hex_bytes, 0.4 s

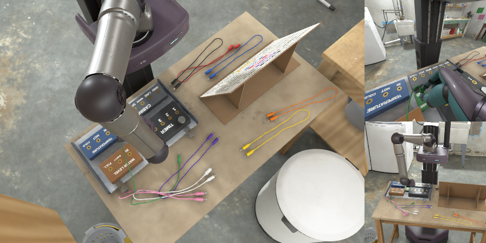R -247 1085 416, -57 82 6, 9 -1 100, 0, tips 13 35 125, 16 56 127, 6 45 65, -10 42 58, -22 41 52. Base. Camera 1149, -5 92 38, 100 5 0

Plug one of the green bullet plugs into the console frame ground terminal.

800800800800800800FFF800800800800800800800800800800800800800800800800800800
